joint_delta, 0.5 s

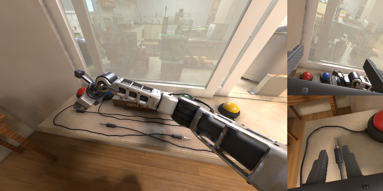R joints 67 -10 -70 69 -110 52 -13, 449 272 59, 11 78 -61, 99 -14 0, 28. L joints 29 71 53 129 -81 88 25, 306 343 421, 93 -35 -13, -34 -93 9, 110. Torso joints 388. Base. Head -3 40. Camera 125 -5 371, 76 -4 -64, -5 -100 0

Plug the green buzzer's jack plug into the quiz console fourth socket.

R471461482420503456448499 B500500500
